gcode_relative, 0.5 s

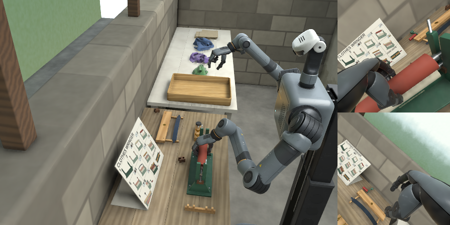R 445 -486 475, 29 7 -96, 93 24 29, 25, tips 17 18 123, 26 75 125, 6 44 75, -13 40 67. L 459 -67 152, 0 -1 -100, -100 0 0, 41, tips 17 -17 124, 26 -75 125, 6 -75 125, -15 -75 120. Base. Camera 455 1258 1225, 12 -84 -53, -99 -16 2

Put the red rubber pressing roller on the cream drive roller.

T1 G91 G1 X0.0 Y0.0 Z0.0 A0.0 B0.0 C0.0 S24.9
T2 G91 G1 X-0.2 Y0.8 Z-1.6 A0.0 B0.0 C0.0 S47.7
T2 M100 (thumb) -2.0 42.7 13.0
T2 M100 (index) 1.1 -23.8 5.3
T2 M100 (middle) 0.0 -17.5 4.2
T2 M100 (ring) -0.1 -10.2 1.5
